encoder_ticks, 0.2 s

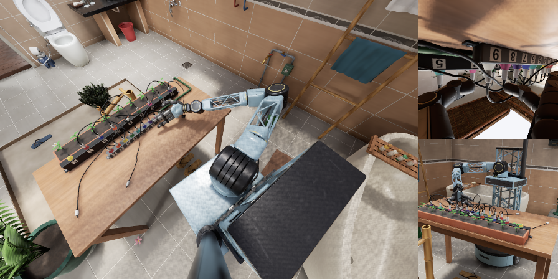R joints 76 94 67 122 -49 -6 -146, 728 27 79, 69 69 -23, -70 71 0, 55, tips 0 -38 158, 30 123 158, 0 41 159, -30 123 158. Torso joints 497. Base. Camera -7 163 831, 39 -30 -87, -61 -79 0
2908,3117,2815,3441,1489,1979,391,55,0,-38,158,30,123,158,0,41,159,-30,123,158,497,0,0,2048

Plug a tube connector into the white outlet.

2970,3095,2839,3485,1485,2016,403,55,0,-37,158,30,125,157,0,39,160,-30,124,157,497,0,0,2048
